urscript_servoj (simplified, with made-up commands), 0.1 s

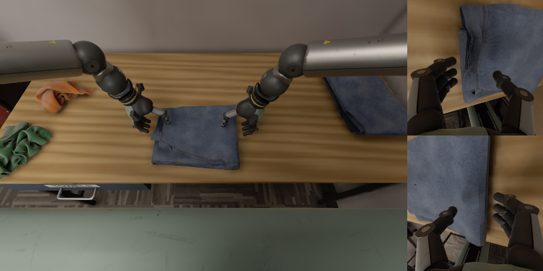R joints 99 40 -121 109 -47 7 -112, 492 -120 847, -1 32 -95, 0 -95 -32, 69, tips 0 -44 145, 23 42 146, 0 43 146, -23 43 146. L joints 97 48 -116 106 -52 9 -123, 504 181 848, 0 -33 -95, -1 -95 33, 69, tips 0 44 145, 23 -43 146, 0 -43 146, -23 -43 146. Torso joints 719. Base. Head 0 60. Camera 122 0 1428, 49 0 -87, 0 -100 0
right: servoj([1.7361, 0.6932, -2.1034, 1.8942, -0.8267, 0.1184, -1.9582])
right: rq_move(115)
right: set_thumb([0.000, -0.044, 0.145])
right: set_index([0.023, 0.042, 0.146])
right: set_middle([0.000, 0.043, 0.146])
right: set_ring([-0.023, 0.043, 0.146])
left: servoj([1.6875, 0.8445, -2.0303, 1.8496, -0.9144, 0.1570, -2.1502])
left: rq_move(115)
left: set_thumb([0.000, 0.044, 0.145])
left: set_index([0.023, -0.043, 0.146])
left: set_middle([0.000, -0.043, 0.146])
left: set_ring([-0.023, -0.043, 0.146])
set_torso([0.719])
set_base([0.000, 0.000, 0.0000])
set_head([0.0012, 1.0519])

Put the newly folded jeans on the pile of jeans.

right: servoj([1.7055, 0.6773, -2.1077, 1.8760, -0.8082, 0.0987, -1.9658])
right: rq_move(112)
right: set_thumb([0.000, -0.045, 0.145])
right: set_index([0.023, 0.043, 0.146])
left: servoj([1.6564, 0.8253, -2.0327, 1.8358, -0.8912, 0.1354, -2.1501])
left: rq_move(114)
